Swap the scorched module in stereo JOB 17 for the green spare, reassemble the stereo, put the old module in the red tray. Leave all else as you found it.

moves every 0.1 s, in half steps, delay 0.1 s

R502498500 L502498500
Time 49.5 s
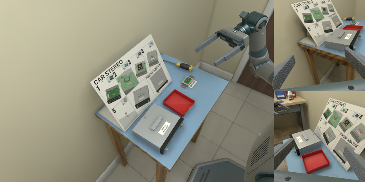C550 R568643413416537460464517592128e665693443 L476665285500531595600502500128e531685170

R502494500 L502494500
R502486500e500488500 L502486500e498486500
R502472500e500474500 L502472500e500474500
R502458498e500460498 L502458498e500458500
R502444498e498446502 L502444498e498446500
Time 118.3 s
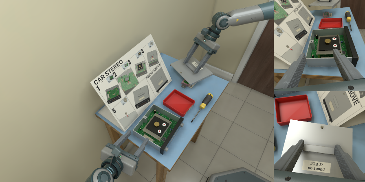C550 R559680440457586473448501585079e671607444 L489680337541547578588500453070e515662219

R425494597502452502500
R419502584502458502500
R423510571502462502500
R435526555502470502500
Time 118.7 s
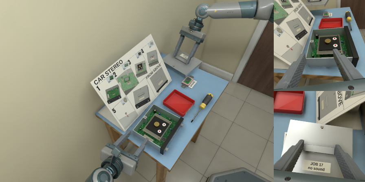C550 R547681455464586463429500570079e648611443 L489681337541547578588500453070e515662219

R456548534502480500500
R476566517
R491576505
R498574500502498500500
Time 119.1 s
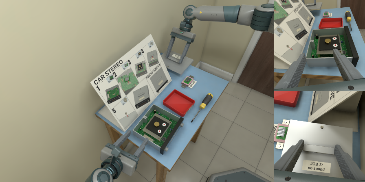C550 R541689460467586460423500564079e633616438 L489681337541547578588500453070e515662218

R502562498
R502544498
R501526496
hold
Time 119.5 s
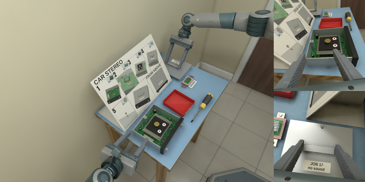C550 R541698460468586461423500563079e630620436 L489681337541547578588500453070e515662218

hold
hold
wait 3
R501494496
hold
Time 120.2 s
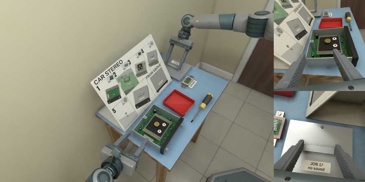C550 R541699460468586461423500563079e630621436 L489680337541547578588500453070e515662218

hold
hold
R502496498500500500515
hold
hold
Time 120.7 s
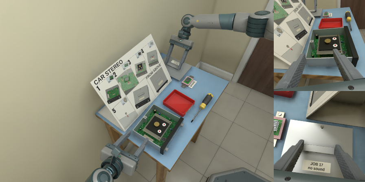C550 R541699460468586461423500563094e630620436 L489680337541547578588500453070e515662218

hold
R502496498
R502470498
R503436495
R508410485500504500500
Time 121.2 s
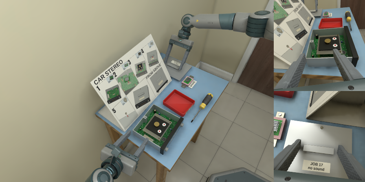C550 R541697459468586461423500563094e631619437 L489681337541547578588500453070e515662218

R514400470500512500500
R523422444500522500500e595456529
R530448423500532500500
R533476401498538500500
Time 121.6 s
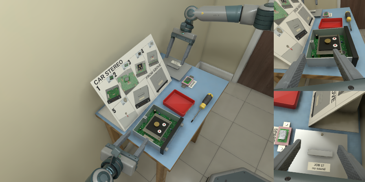C550 R543683455465587464427500569094e645611442 L489680337541547578588500453070e515661218

R526490381498546500500
R512496367498552500500
R491496360498556500500
R473496360498556500500
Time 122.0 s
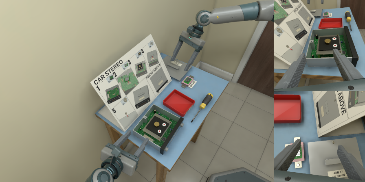C550 R547682438458587474447499585094e659609444 L489680337541547578588500453070e515661219

R455496363496556501500
R443496364496554501500
R435496368498556500500
R432496370498556500500
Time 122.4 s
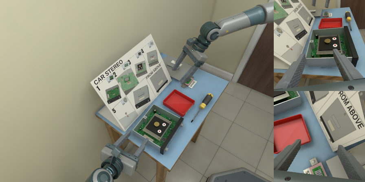C550 R540682416452587487475500597094e652610443 L489680337541547578588500453070e515661219

R430496372500556500500e371532473
R430496374500556500500e358534463
R432496374500556500500e344534449
R432496374500556500500
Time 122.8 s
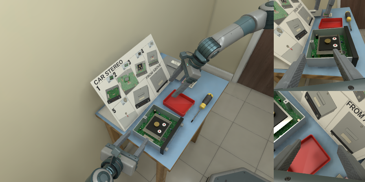C550 R529682396452587502504500600094e631615438 L489680337541547578588500453070e515661219

R432496374500556502500
R434496372500556502500
R436496373500556500500e338536391
R439500377500554500500e347530382
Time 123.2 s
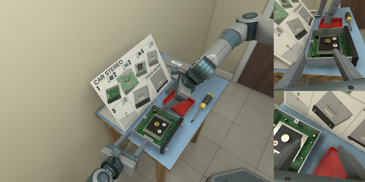C550 R519682376454587516534500594094e605621424 L489681336541547578588500453070e515661219

R447508392500546500500
R459518411500538500500
R476516443500524500500
R490510471
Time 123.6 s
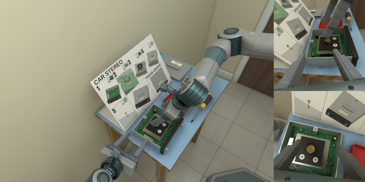C550 R510684360460588527556500583094e588625408 L489681336541547578588500453070e515661219

hold
hold
hold
hold
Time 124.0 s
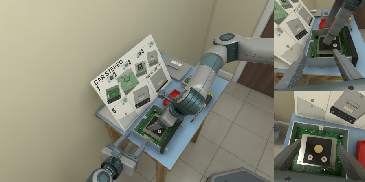C550 R509685357461588528559500581094e587626406 L489680336541547578588500453070e515661219

hold
hold
R502498502
R503500504
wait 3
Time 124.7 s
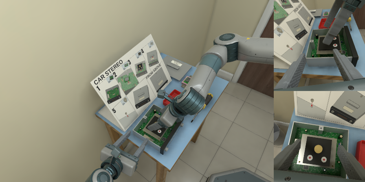C550 R509685358461588528559500581094e587626406 L489681336541547578588500453070e515661219

R504502501
R504522499
R502544500500502502500
R502556500
R502552500
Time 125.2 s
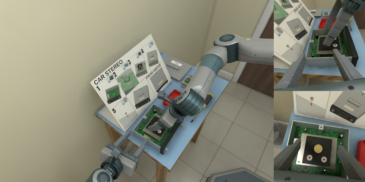C550 R509689358461588528559500581094e588629405 L489680336541547578588500453070e515661219

R504536499
hold
hold
hold
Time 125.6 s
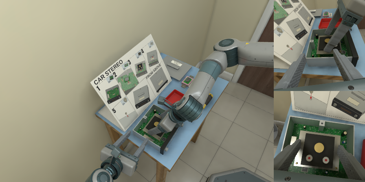C550 R509695358461587529560500580094e589632405 L489680336541547578588500453070e515661219

hold
R502498502500500500460
R502498502500500500460
R502498502500500500460
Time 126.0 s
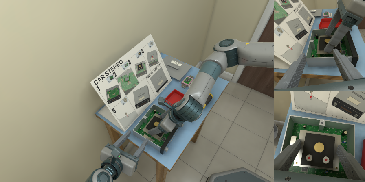C550 R509695358461587529559500580079e589632405 L489680336541547578588500453070e515661219

R502498500500500500490
R502494500500500500490
R502486500500500500490
R502480500
R502474500
R502476500
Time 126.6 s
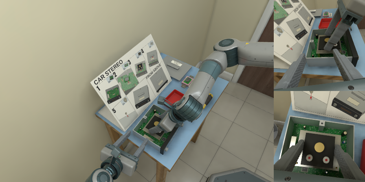C550 R509693358461588529560500580079e588631405 L489681336541547578588500453070e515661219

hold
hold
hold
hold
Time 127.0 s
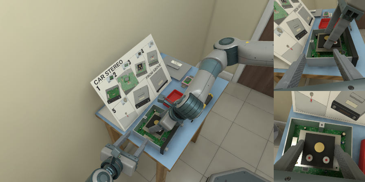C550 R509691358461588529559500580079e588630405 L489681336541547578588500453070e515661219

R509462507
R520434515
R550432540e531460550
R581454564
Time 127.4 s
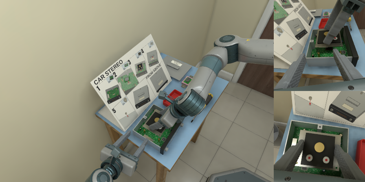C550 R512684360461587528559501580079e589627408 L489681336541547578588500453070e515661219

R604478585
R616490595
R621496599
R620498597e629486583
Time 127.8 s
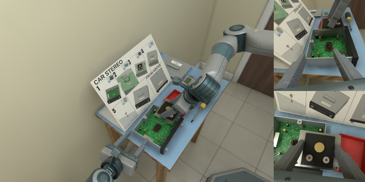C550 R528682374460587528559501581079e605625423 L489680336541547578588500453070e515661219

R620498597e636482578
R620498597e643478571
R619498599e652478564
R621498599e661474557
